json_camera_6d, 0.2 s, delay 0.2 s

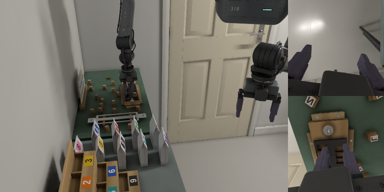R -86 -28 1478, 2 87 49, -97 13 -19, 28. L 371 63 865, 2 87 48, -95 -13 27, 94. Base. Camera 773, -2 -87 -48
{"right": {"position": [-0.086, -0.028, 1.478], "rotation": [0.232, 0.468, -0.853, -0.972, 0.132, -0.192], "gripper": 0.028}, "left": {"position": [0.371, 0.063, 0.865], "rotation": [-0.300, 0.468, -0.831, -0.954, -0.125, 0.273], "gripper": 0.094}, "base": [0.000, 0.000, 0.000]}

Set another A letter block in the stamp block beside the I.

{"right": {"position": [-0.142, 0.017, 1.425], "rotation": [0.419, 0.431, -0.799, -0.908, 0.222, -0.356], "gripper": 0.028}, "left": {"position": [0.371, 0.063, 0.865], "rotation": [-0.299, 0.468, -0.831, -0.954, -0.125, 0.273], "gripper": 0.094}, "base": [0.000, 0.000, 0.000]}
